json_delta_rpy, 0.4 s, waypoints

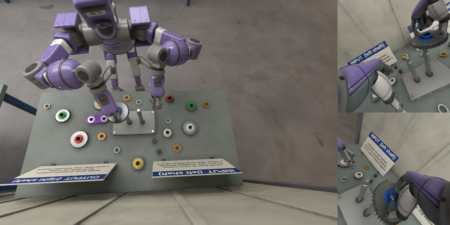R 578 5 235, -1 3 -100, 97 24 0, 16, tips 18 25 107, 20 68 109, 6 45 63, -10 43 56. L 515 189 205, -2 -8 -100, -100 7 1, 96, tips 15 12 123, 21 -106 124, 4 -106 125, -13 -107 122. Base. Camera 874 152 944, -33 12 -93, 19 98 6

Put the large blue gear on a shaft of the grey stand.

{"right": {"position": {"x": -11.5, "y": 22.4, "z": 0.1}, "rotation": {"roll": 0.1, "pitch": 0.0, "yaw": 0.0}, "grip": 0.02, "thumb": {"thumb_x": 1.3, "thumb_y": 16.9, "thumb_z": -7.2}, "index": {"index_x": 1.2, "index_y": -17.0, "index_z": -10.3}, "middle": {"middle_x": 0.0, "middle_y": 0.0, "middle_z": -0.1}, "ring": {"ring_x": 0.0, "ring_y": 0.0, "ring_z": -0.1}}, "left": {"position": {"x": -0.5, "y": 0.1, "z": 0.3}}, "base": {"forward": -0.1, "left": 0.2, "turn_left": 0.0}}
